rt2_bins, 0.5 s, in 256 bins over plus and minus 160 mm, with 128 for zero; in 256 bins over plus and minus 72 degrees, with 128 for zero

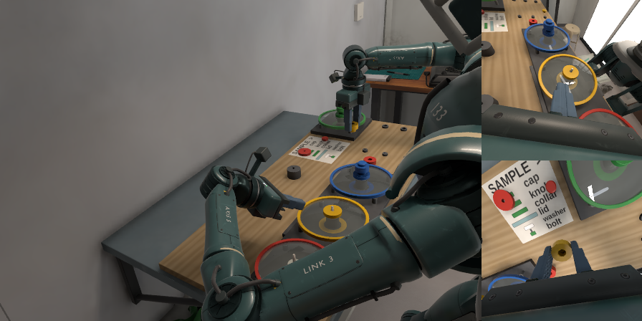R 436 -395 955, 1 0 -100, -21 -98 0, 34. L 384 49 959, -42 -72 -55, -86 50 0, 0. Base. Camera 17 674 1478, 56 -68 -48, -81 -58 -12

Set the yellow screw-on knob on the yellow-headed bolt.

0 106 204 154 127 128 164 255 128 128 128 128 128 128 255 128 128 128
